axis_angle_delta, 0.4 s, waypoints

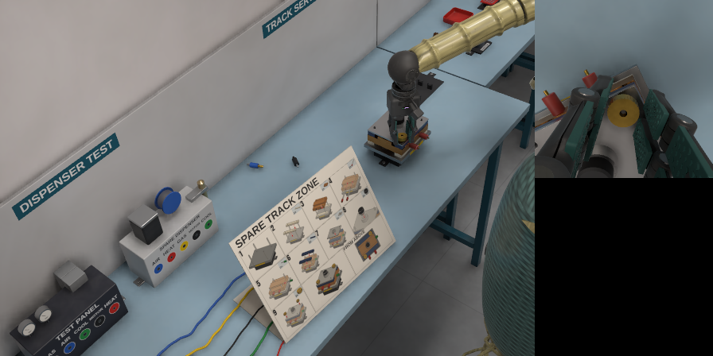R 579 -322 129, -1 0 -100, 76 65 0, 32. Base. Camera -48 1008 1440, 46 -54 -70, -82 -57 -11

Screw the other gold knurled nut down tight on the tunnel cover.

position: 0.0 0.0 0.1; rotation: 0.00 0.00 1.00 47.3
base: 0.0 0.0 0.0
